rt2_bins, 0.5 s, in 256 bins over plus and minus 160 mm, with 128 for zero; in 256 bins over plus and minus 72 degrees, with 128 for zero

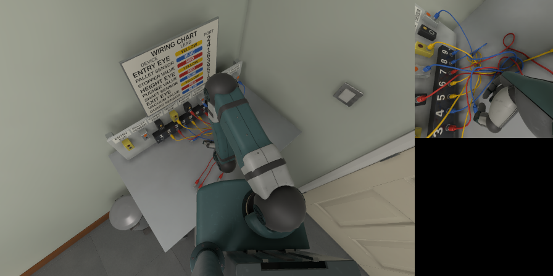R 444 172 87, 60 76 -24, 40 -54 -74, 5, tips 18 32 106, 18 61 108, 6 43 74. Camera 5 172 941, 47 -1 -88, -2 -100 0

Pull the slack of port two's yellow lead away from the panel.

0 154 128 109 139 131 118 242 128 128 128 128 128 128 128 128 128
